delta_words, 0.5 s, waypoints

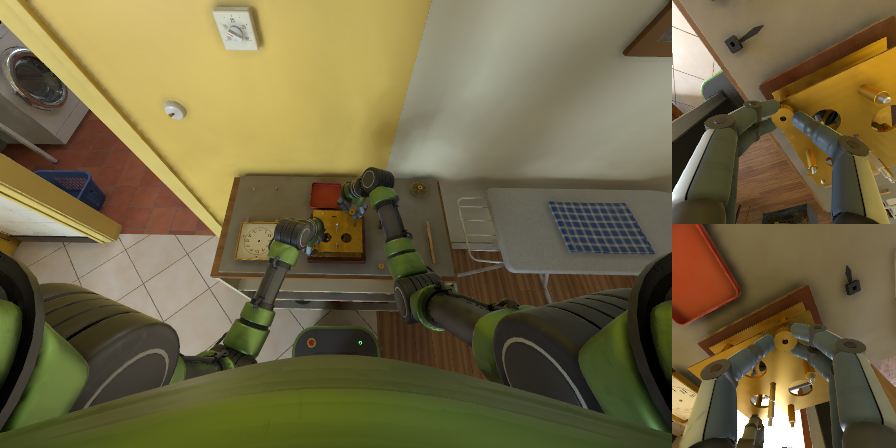R 59 836 476, 1 100 -1, 92 -1 -38, 15, tips 0 -17 145, 12 16 146, -12 14 146. L -74 836 341, 0 100 0, 55 0 84, 14, tips 0 17 144, 12 -13 146, -12 -15 146. Base. Head 0 63. Camera 953, 0 89 45, 100 0 0

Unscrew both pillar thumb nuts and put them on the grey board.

R up 1 ccw 67 close 15t500518492i500484494m500486495 L right 1 up 1 away 1 tipaway 0 close 14t500483492i500515493m500516493 B500500500
